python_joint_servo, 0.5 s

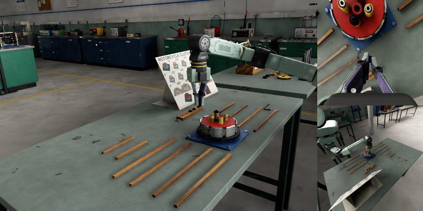R joints -18 104 -80 69 100 -104 -70, 588 485 115, 0 0 -100, 35 94 0, 4. Torso joints 607. Base. Camera -206 1265 468, 77 -55 -31, -59 -80 -4
arm.servo_j([-0.307, 1.814, -1.396, 1.208, 1.737, -1.819, -1.226])
arm.gripper.move(0.004)
torso.move(0.607)
base.move(0.000, 0.000, 0.000)

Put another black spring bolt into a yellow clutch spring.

arm.servo_j([-0.398, 1.846, -1.374, 1.270, 1.780, -1.840, -1.897])
arm.gripper.move(0.000)
